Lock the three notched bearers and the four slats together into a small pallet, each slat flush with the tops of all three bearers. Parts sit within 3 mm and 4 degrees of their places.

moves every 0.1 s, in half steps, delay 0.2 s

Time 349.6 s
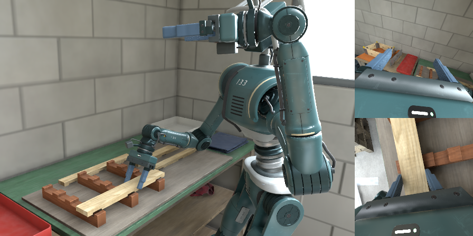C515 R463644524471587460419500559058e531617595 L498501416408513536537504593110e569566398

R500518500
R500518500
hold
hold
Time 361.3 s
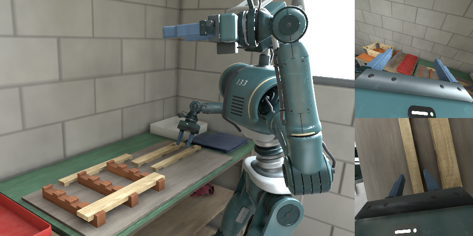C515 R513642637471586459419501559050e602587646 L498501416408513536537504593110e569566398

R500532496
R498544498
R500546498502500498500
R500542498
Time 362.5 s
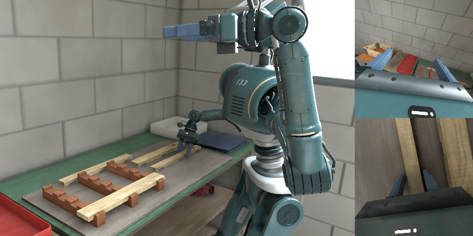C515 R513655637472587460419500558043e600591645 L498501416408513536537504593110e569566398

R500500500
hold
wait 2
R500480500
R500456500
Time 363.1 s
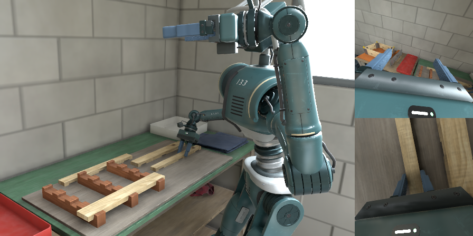C515 R513655637472587460419500558034e600591645 L498501416408513536537504593110e569566398

R496428494
R489416483
R468434454
R450462425
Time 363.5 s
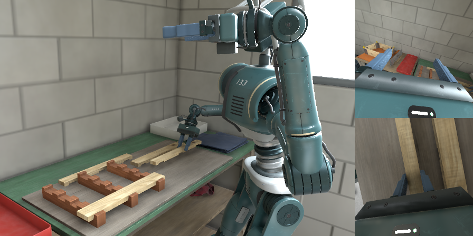C515 R512644636472588461419500558034e602588646 L498501416408512536537504593110e569566398

R439484409
R437494406
R435498404498500502500e423516516
R435498404
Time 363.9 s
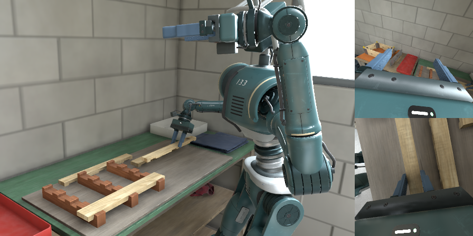C515 R502637621472588461419500558034e594587650 L498501416408513536537504593110e569566398

R435498402
R435500402e404536489
R435500404e406554469
R435498404e409562451
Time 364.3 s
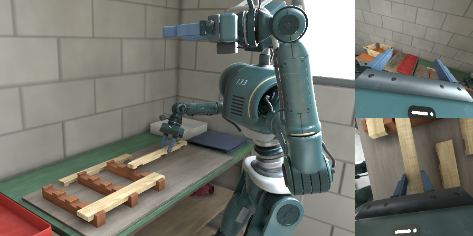C515 R490637601472588461419500558034e576590653 L498501416408513536537504593110e569566398

R435498402e409560439
R435498400e412554429
R437498402e414546423
R437496402e418538421
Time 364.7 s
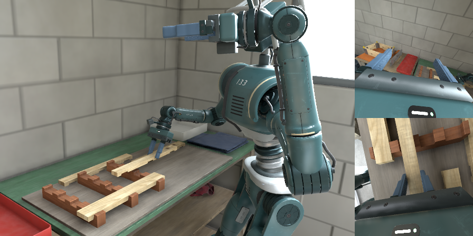C515 R477637581472588461419500559034e557601644 L498501416408513536537504593110e569566398

R437498404e422528420
R437498404
R439498405
R439498405
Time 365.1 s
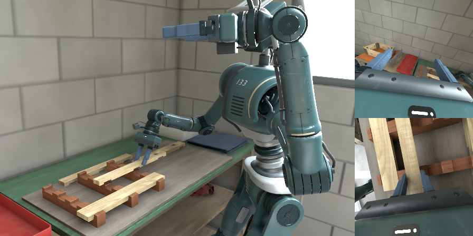C515 R464637561472588461419500558034e539609627 L498501416408513536537504593110e569566398

R443502411
R448506423
R465518448
R480524471
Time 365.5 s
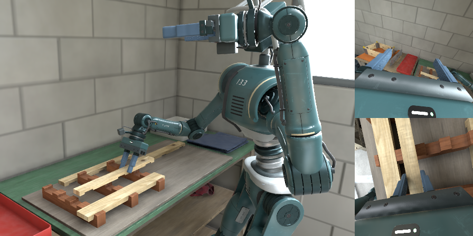C515 R451637542472588461419500558034e525609610 L498501416408513536537504593110e569566398

R493520488
hold
hold
R502500502
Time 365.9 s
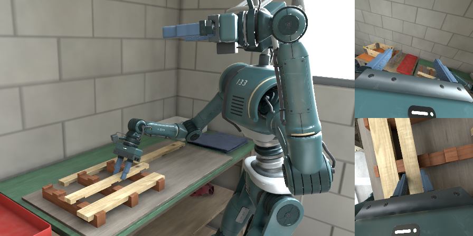C515 R447641536471587461419500558034e521609603 L498501416408513536537504593110e569566398

hold
hold
R498508500
R498516500500500498500
R500518500e506506492
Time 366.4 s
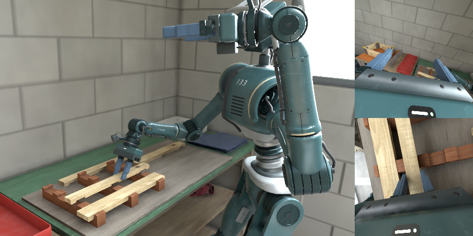C515 R448641536471587460419500558034e521609603 L498501416408513536537504593110e569566398

R500516500
R500518500
R500518500
R500520500
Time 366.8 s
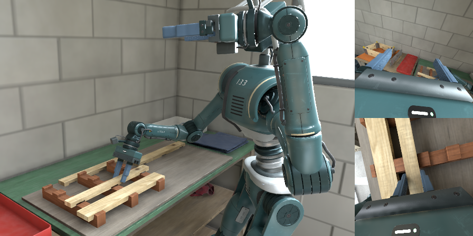C515 R447645536472588461419501558034e522610602 L498501416408513536537504593110e569566398

R500518500
R500510500
hold
hold
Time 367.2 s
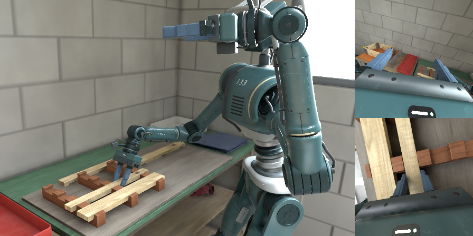C515 R447648536472587461419500558034e522610602 L498501416408513536537504593110e569566398

R500504500500500500514
R500500500
R500498500
hold
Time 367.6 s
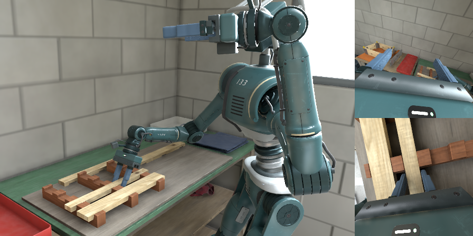C515 R447649536472588461419500558043e523610602 L498501416408513536537504593110e569566398

hold
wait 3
R500480500
R502460504500500500519
R509448525
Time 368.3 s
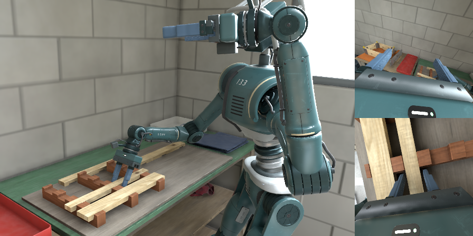C515 R447648536472587461419500558048e523610602 L498501416408513536537504593110e569566398

R519454549498500500500
R528472578
R533490594498500500500e548504573
R538500602498500502500e560504577
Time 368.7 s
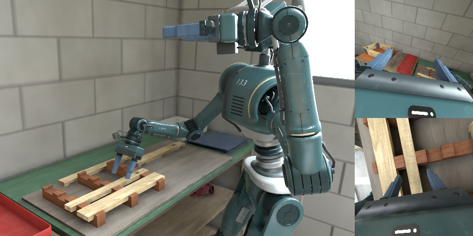C515 R449639541471587460419500559067e523609607 L498501415408512536537504593110e569566398

R538500604e564496580
R538500604498500502500
R538502602
R538502602498500500500
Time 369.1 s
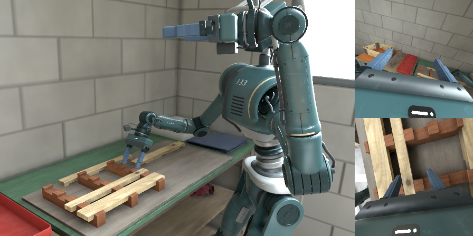C515 R456638561470586459419500559067e534609623 L498501416408512536537504593110e569566398

R536500602498500500500
R538500604498500502500e569466562
R538502602498500502500e569464556
R538502602498500502500e567460550
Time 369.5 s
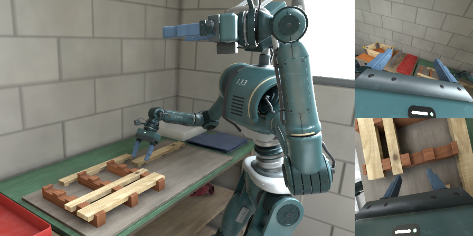C515 R464638583470586458419501559067e547603639 L498501416408512536537504593110e569566398

R536500602e564458544
R538500604498500500500
R538502604498500500500
R538502604498500502500
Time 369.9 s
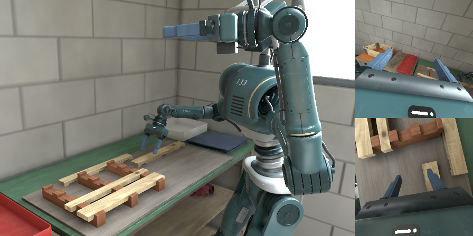C515 R472638604469584456419500559067e561595649 L498501416408512536537504593110e569566398

R538502602498500502500e550482509
R538502602e542490502
R539502600498500500500
R537506594
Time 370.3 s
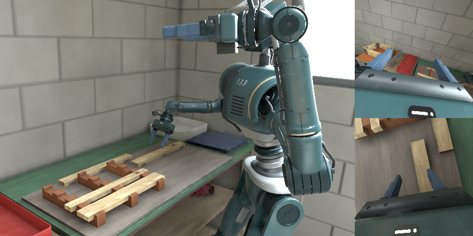C515 R480638626468583455419500559067e573589654 L498501416408512536537504593110e569566398

R531512584498500502500
R523520559
R514524535
R505516514
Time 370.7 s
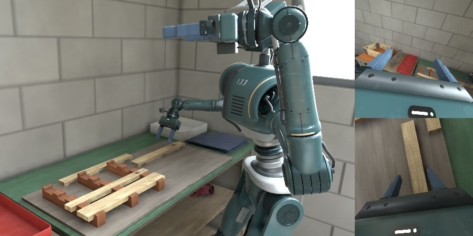C515 R487639645467582453419501559067e578587654 L498501416408512536537504593110e568566398

R502506506
hold
R500500500
R500502498
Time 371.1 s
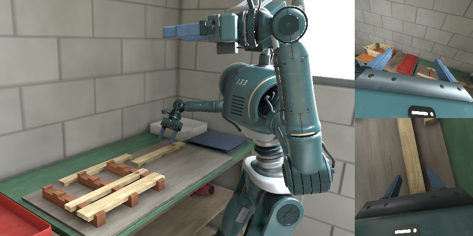C515 R489642650467582453419500559067e578588654 L498501416408513536537504593110e568566398

R500516496
R502530496500500498500
R502542496
R500546498
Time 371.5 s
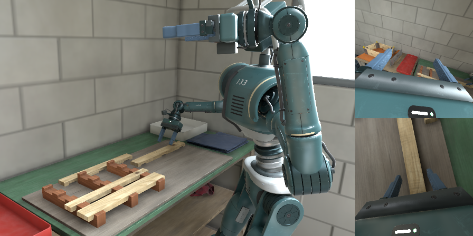C515 R489644650467582453419501559067e578588654 L498501416408513536537504593110e568566398

R500542498
R500532500
R500520500
R500506500502500500500
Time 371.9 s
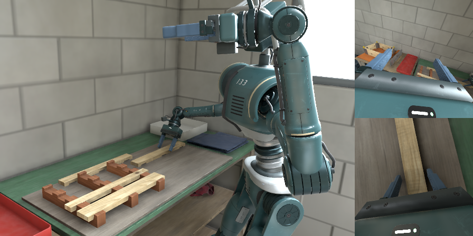C515 R489653649467582453419501559067e577591652 L498501416408513536537504593110e568566398

hold
R500500500500500500469
hold
hold
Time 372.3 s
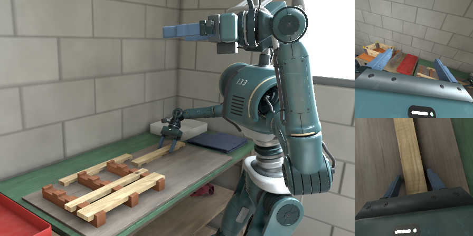C515 R489654650467583454419501559066e577592651 L498501416408513536537504593110e568566398

hold
hold
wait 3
R502480500
R500456500
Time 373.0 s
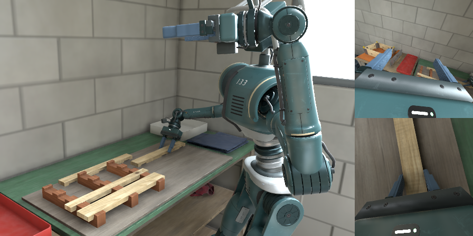C515 R489654650467582454419501559050e576592651 L498501416408513536537504593110e568566398

R494428496
R489416487500500500500e503476514
R468432460
R446460433
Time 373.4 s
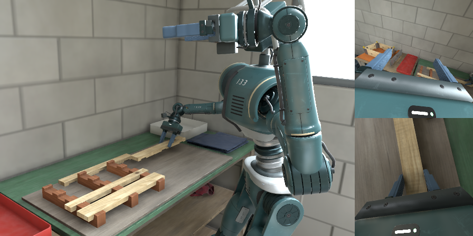C515 R489644649467583454419501559050e578589653 L498501416408513536537504593110e568566398

R432484416
R429492414
R431498412
R429498410e431528480
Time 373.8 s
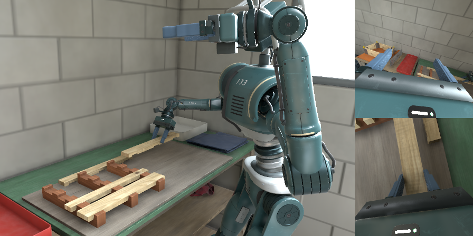C515 R478637635468583454419501559050e572586655 L498501416408513536537504593110e568566398

R429500412e428538470
R429498410e424540462
R431498412e424536456
R431498410e423534448
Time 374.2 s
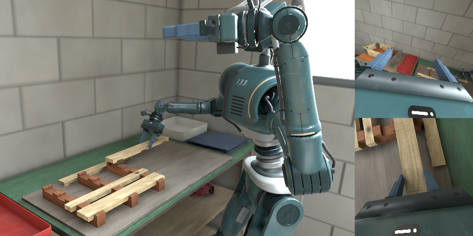C515 R464637617468583454419501559050e558591652 L498501416408513536537504593110e569566398

R431500412
R429498412
R431498412
R433498412
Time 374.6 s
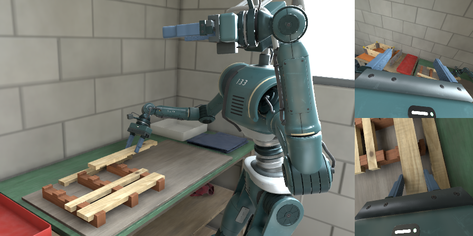C515 R451637601468583454419501559050e542598642 L498501416408513536537504593110e568566398

R433500412
R431498412
R431498412
R433500414
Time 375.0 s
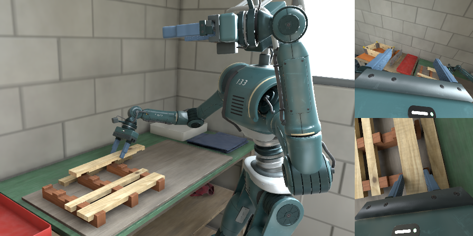C515 R435637580468583454419501559050e526600628 L498501416408513536537504593110e568566398

R436504418
R444508429
R463518452
R479524473498500500500
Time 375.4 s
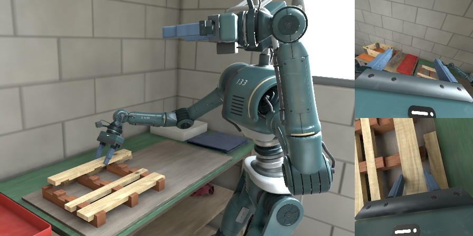C515 R421638563468583454419501559050e512597612 L498501416408513536537504593110e568566398

R492520492
hold
hold
hold
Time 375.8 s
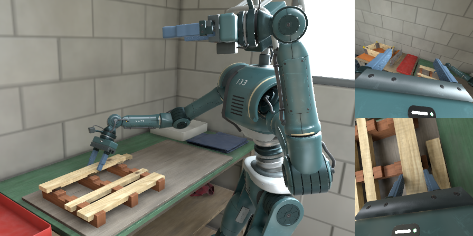C515 R417642558468583454419501559050e507594603 L498501416408513536537504593110e568566398

R500504502500500502500
R500508502500500504500
R500512502
R500514502e504510492
R500518500
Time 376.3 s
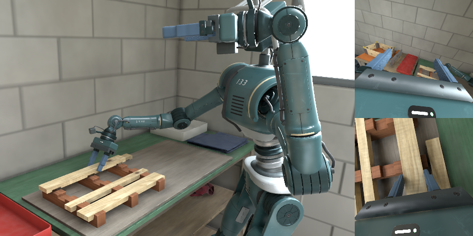C515 R417643558467582454419500559050e508595603 L498501416408513536537504593110e568566398

R500520500
R500518500
R500516500
R502510500
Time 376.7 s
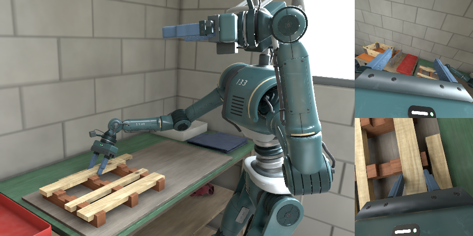C515 R417647558466582454419500559050e508596602 L498501416408513536537504593110e569566398

hold
hold
R500502500500500500514
R500500500
hold
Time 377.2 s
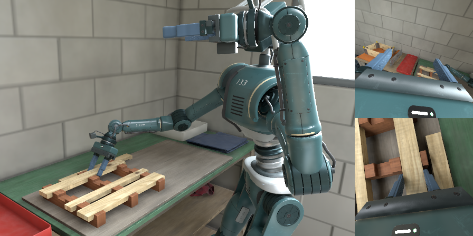C515 R417648558466582454419500559050e508596601 L498501416408512536537504593110e569566398

hold
hold
hold
hold
R500478500
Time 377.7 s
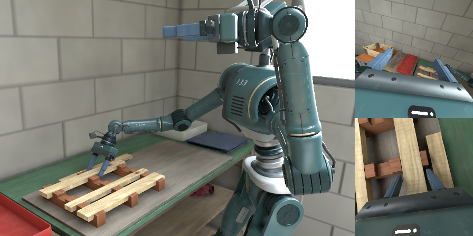C515 R417648558466582454419500559064e508596601 L498501416408513536537504593110e569566398

R502458504500500500492
R506448530500500502500
R513456561498500502500
R517474589496500504500
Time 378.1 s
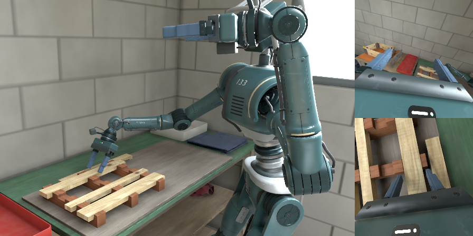C515 R417642559466582454419500559057e508596603 L498501416408513536537504593110e569566398

R520490603494500504500
R522500611494500504500
R522500611496500504500e535504554
R522506605496500504500
